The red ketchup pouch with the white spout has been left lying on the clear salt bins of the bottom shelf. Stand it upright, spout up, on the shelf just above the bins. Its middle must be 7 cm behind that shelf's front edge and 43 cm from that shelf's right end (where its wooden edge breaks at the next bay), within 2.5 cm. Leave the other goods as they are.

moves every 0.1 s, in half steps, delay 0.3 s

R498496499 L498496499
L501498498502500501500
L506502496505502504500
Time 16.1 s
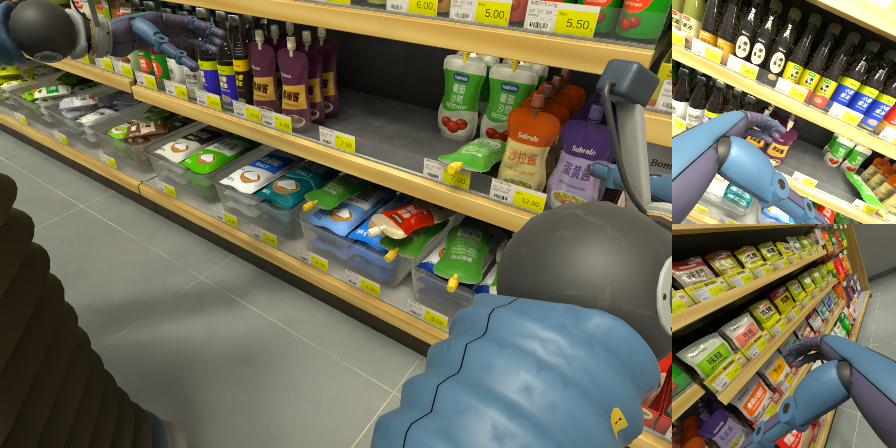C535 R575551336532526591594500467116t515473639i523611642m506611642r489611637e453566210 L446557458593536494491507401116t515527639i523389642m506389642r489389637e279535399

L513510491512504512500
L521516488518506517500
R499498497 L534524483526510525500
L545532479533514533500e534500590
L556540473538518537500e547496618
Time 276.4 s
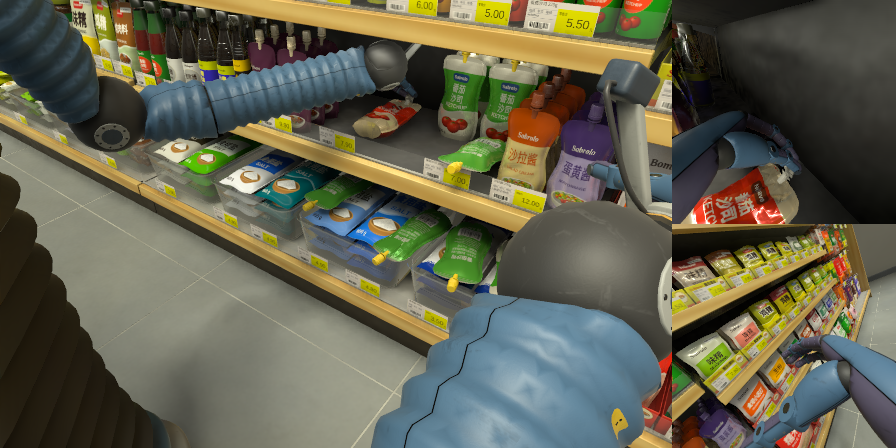C535 R575551336532526591594500467116t515473639i523611642m506611642r489611637e452567210 L542600521560564548559505419000t515464644i522453639m506450642r485353625e412571427

hold
hold
hold
hold
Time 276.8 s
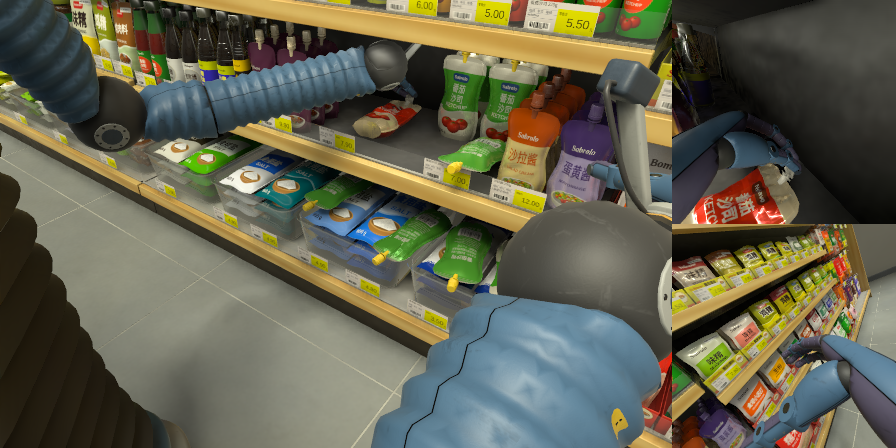C535 R575551336532526591594500467116t515473639i523611642m506611642r489611637e452567210 L542600521560564548559505419000t515464644i522454639m506450642r485353625e412571427

hold
hold
hold
hold
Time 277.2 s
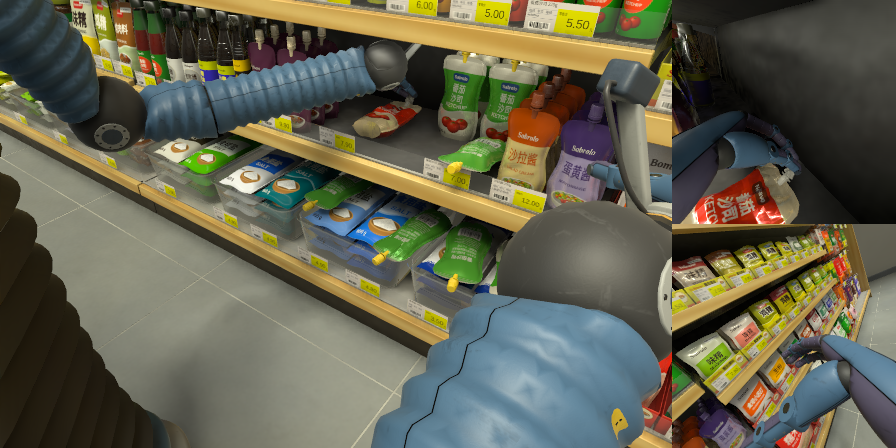C535 R575551336532526591594500467116t515473639i523611642m506611642r489611637e452567210 L542600521560564548559505419000t515464644i522453639m506450642r485353625e412571427

hold
hold
hold
hold
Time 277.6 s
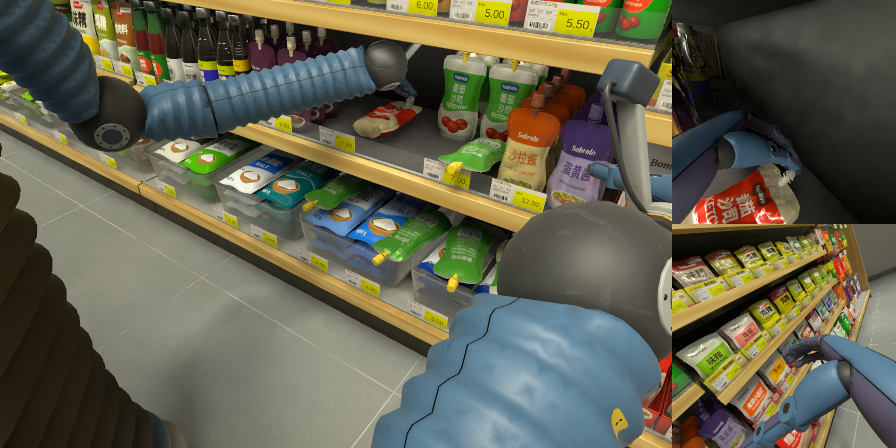C535 R575551336532526591594500467116t515473639i523611642m506611642r489611637e452567210 L542600521560564548559505419000t517464644i522453639m506453640r485353625e412571427

L499492497502500496500
L496486494506498492500
L493478490511496485500
L493470486514494478500
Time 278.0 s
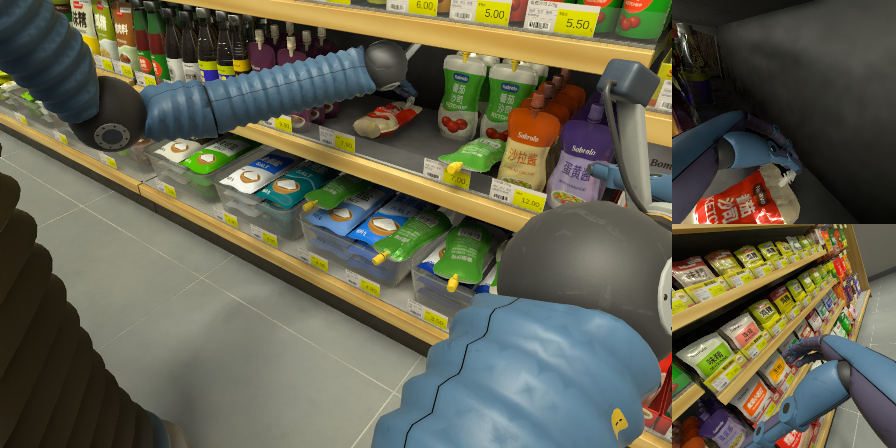C535 R575551336532526591594500467116t515473639i523611642m506611642r489611637e452567210 L542599521561564548559504419000t516464644i522453639m506453640r485353625e411571427

L492468483519494473500
L490468482519494473500
L490466482521494472500
L489466480523492473500e487508485
